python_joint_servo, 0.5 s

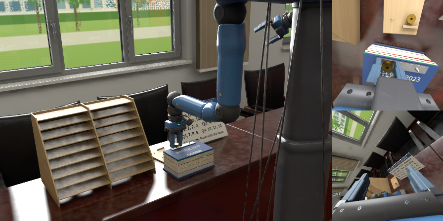R joints 4 32 121 50 -105 -150, 589 -87 1356, 49 70 -51, 25 -68 -69, 94. L joints 35 -6 99 0 -94 -4, 343 398 884, 0 1 -100, 51 -86 -1, 33. Torso joints 825. Base. Camera -1108 517 1509, 95 -5 -30, -6 -100 -3
right.servo_j([0.071, 0.565, 2.113, 0.870, -1.836, -2.616])
right.gripper.move(0.094)
left.servo_j([0.602, -0.101, 1.734, -0.007, -1.632, -0.069])
left.gripper.move(0.033)
torso.move(0.825)
base.move(0.000, 0.000, 0.000)

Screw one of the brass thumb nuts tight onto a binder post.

left.servo_j([0.604, -0.107, 1.738, -0.005, -1.624, 1.010])
